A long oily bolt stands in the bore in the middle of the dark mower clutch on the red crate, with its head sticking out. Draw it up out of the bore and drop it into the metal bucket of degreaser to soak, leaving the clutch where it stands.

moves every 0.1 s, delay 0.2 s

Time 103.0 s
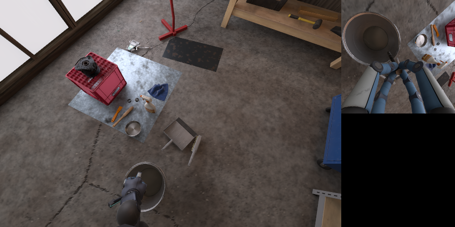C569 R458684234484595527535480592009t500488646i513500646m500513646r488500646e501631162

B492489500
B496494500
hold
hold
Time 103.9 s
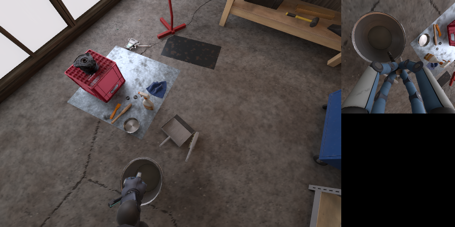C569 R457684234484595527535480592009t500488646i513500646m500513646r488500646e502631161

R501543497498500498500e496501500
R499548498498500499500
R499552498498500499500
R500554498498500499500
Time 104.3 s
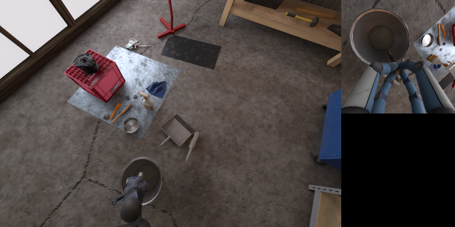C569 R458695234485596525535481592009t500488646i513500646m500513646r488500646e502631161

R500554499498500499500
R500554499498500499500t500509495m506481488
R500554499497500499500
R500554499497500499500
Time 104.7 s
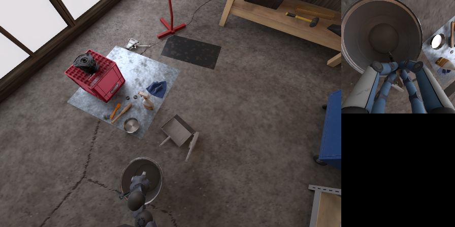C569 R457719233487597522535484592009t500488646i513500646m500513646r488500646e498634166

R500553500498500499500
R500552499t500507496i486503493m503485492r512500494
R501547499499500499500t500502499i495502498m501495498r504500498
R501539499t500499500i501500500m500501500r499500500
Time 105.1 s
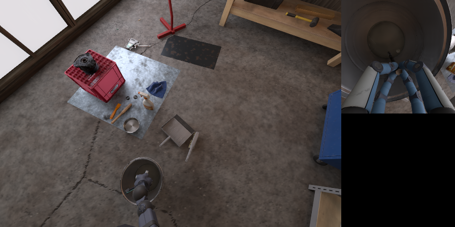C569 R457742233488598519534486593009t500488646i513500646m500513646r488500646e491638177

R501530499
R501522498t500499500
R501511498i501501499m501500499r500500499
R500503499t500497499i503501499m501503499r497500499
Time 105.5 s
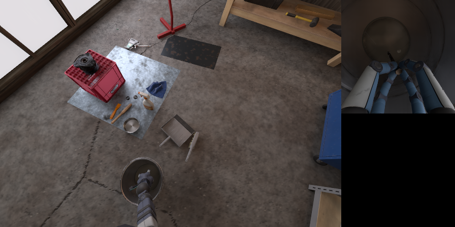C568 R457760233489598518534487593013t500486646i515499647m500515647r486500646e481640193

Rt500493500i507501500m501507500r492500500
Rt500487500i511500500m500512500r487500500
Rt500487501i512500501m500512501r486500501
R501498500t500488500i512500500m500512500r488500500
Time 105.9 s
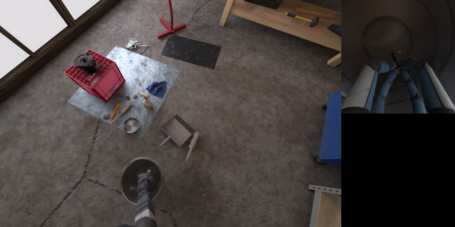C569 R457763233489598518534487593019t500483646i518500646m500518646r483500646e478640199

R501489499t500490500i511500500m500511500r489500500
R500478499t500490500i511500500m500512500r489500500
R500468499i509500500
R500461500
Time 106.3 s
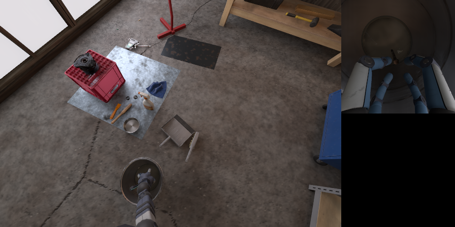C568 R457761233489598518534487593048t500468646i531500646m500531646r469500646e481640195

R500456501501500501500t500498500i503500500
R500453500502500501500
R500452500504500502500
R500453500505500503500
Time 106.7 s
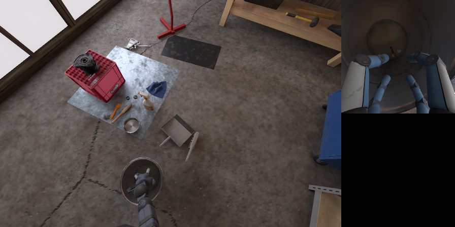C569 R457745233489598518534487593063t500461646i540500646m500540646r461500646e490639179

R500455500505500503500
R500458500504500503500
R500464500504500502500
R500473500503500502500
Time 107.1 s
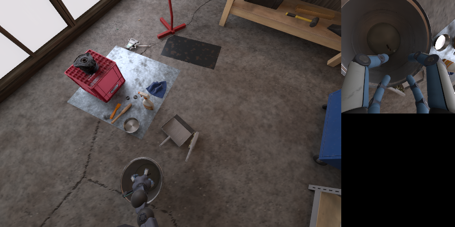C569 R457725233486596524535482592064t500460646i540500646m500540646r460500646e498634167

R500486501
hold
hold
hold
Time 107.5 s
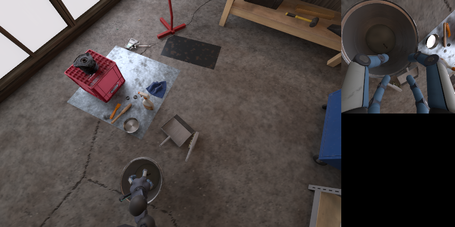C569 R458713233483595527535480591064t500460646i540500646m500540646r460500646e500632161

R500501500
R500506500e501507501
R500514500e502516501
R500522500e501522501
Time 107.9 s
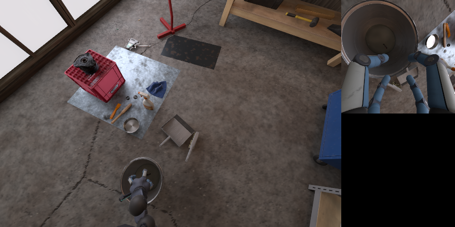C569 R457713233483595527535480591064t500460646i540500646m500540646r460500646e500632161

R500525500e500522501
R500525500e499521501
R500521500e500520500
R500514500e501519499
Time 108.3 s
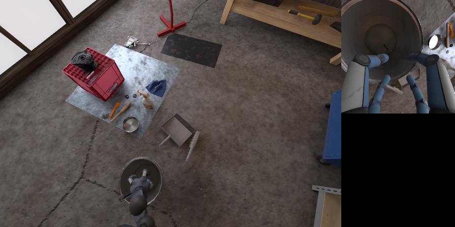C569 R457714233483595528535480591064t500460646i540500646m500540646r460500646e500632161

Re501511499
hold
hold
hold
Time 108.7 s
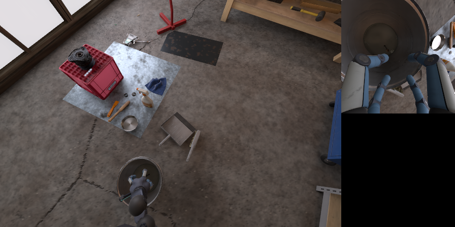C569 R457712233483595528535480591064t500460646i540500646m500540646r460500646e500632161

hold
R500509501499503500500t500502500i498500500m500498500r502500500
R500518501498508501500t500506500i495500500m500494500r505500500
R501522503497511502500t500509500i491500500m500491500r509500500
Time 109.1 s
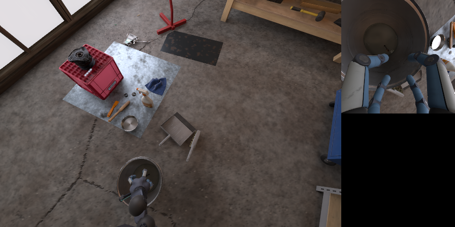C569 R457713233483595527536480591064t500460646i540500646m500540646r460500646e500632161

R501524504497511502500t500510500i489500500m500489500r511500500
R501525506497512501500t500511500i489500500m500488500r511500500
R501524507497512501500t500511500i489500500m500488500r512500500
R501523508497512502500t500511500i488500500m500488500r512500500
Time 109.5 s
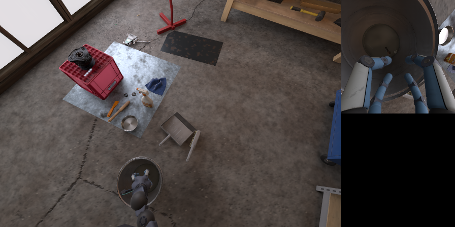C569 R458723234485595526550485585045t500470646i531500646m500531647r470500646e498634165

R502524508497512502500t500508500
R502524509497512501500t500504499i494500498m500494498r506500498
R502524509497512501500t500501500i499500500m500499500r501500500
R502524508497512501500t500502500i497500500m500497500r503500500
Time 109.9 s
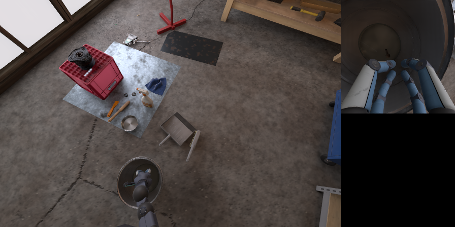C569 R458734237487596524565490575020t500482647i519500647m500519647r482500647e493637171

R501524507497512501500t500503499i496500499m500496499r504500499
R501525507497511501500t500508496i488500494m500488494r512500494
R501526506497509501500t500501500i499500500m500499500r501500500
R501525504499505500500t500501500i498500500m500498500r502500500
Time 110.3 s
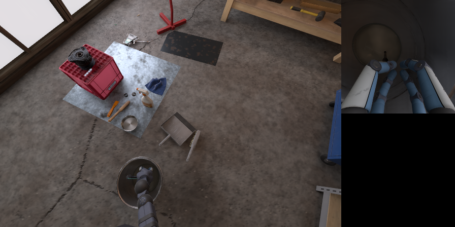C569 R459744241490597522577494563014t500485646i515500646m500515646r485500646e488639180

R500522501500502500500t500503499i494500498m500494498r506500498
R500518498t500498502i503500502m500503502r497500502
R500514496
R499510493t500497502
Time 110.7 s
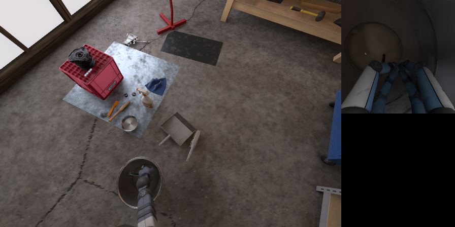C569 R459754242491597521582495557005t500488644i510500644m500510644r491500644e483640191

R498506488499499501500i502500501
R497503486
R498501485499500501500
R497498486
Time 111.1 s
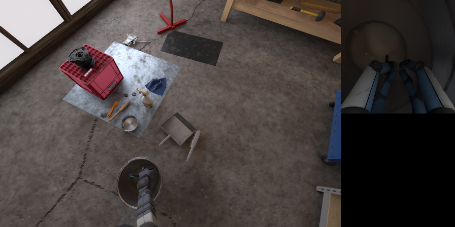C568 R459758239490597520581497558013t500485647i515500646m500515647r486500646e481640194

R497495488500500501500
R499491491
R499487495t500498500i502500500m500502500r498500500
R500483498t500495500i505500500m500505500r495500500
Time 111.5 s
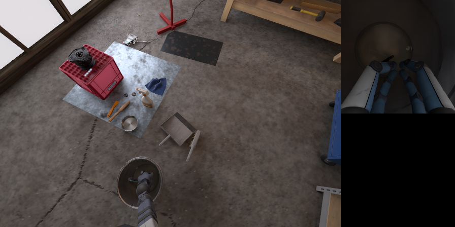C569 R457757233489597520581497558013t500485647i515500646m500515647r485500647e484640190

R500479500t500492500i508500500m500508500r491500500
R500472500t500490500i511500500m500511500r489500500
R500466500t500489500i512500500m500512500r488500500
R500458500t500488500i512500500m500512500r488500500
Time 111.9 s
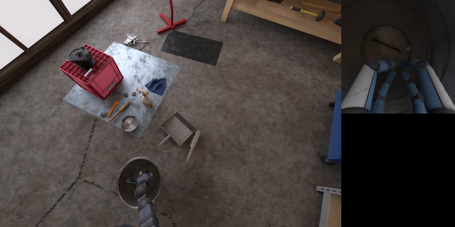C569 R457749232489597520581498558025t500479647i520500646m500520647r480500646e489639182

R500451501500500501500t500490500i511500500m500511500r489500500
R500447501501500502500
R500446500503500502500
R500449500505500502500
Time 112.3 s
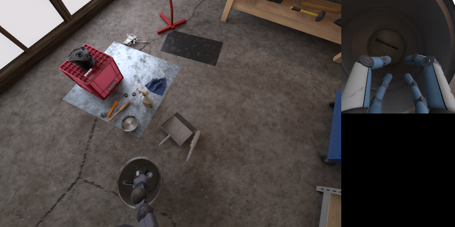C569 R457729232488597520581498558052t500466647i533500646m500533647r467500646e495636171

R500454500505500503500
R500461500504500503500
R499469500503500502500
R500482501
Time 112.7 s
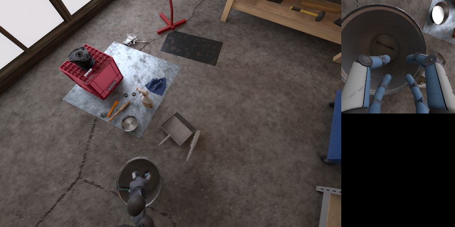C569 R457708232484595526581498558056t500464647i536500646m500536647r464500646e501632162

hold
hold
hold
R500500500
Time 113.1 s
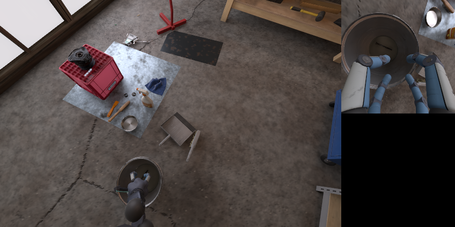C569 R457702232483595528581498558056t500464647i536500646m500536647r464500646e503630159

hold
hold
hold
hold
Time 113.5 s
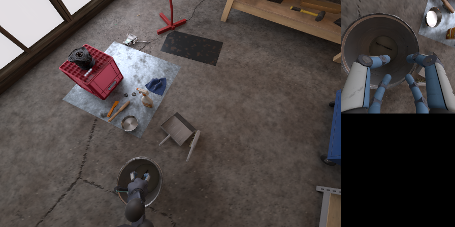C569 R457702232483595528581498558056t500464647i536500646m500536647r464500646e503630159

hold
hold
hold
hold
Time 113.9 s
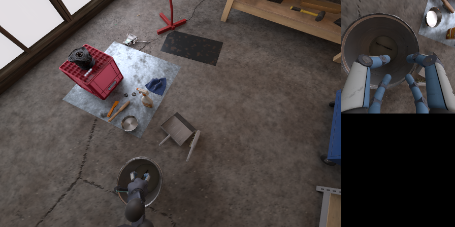C569 R457702232483595528581498558056t500464647i536500646m500536647r464500646e503630159

hold
hold
hold
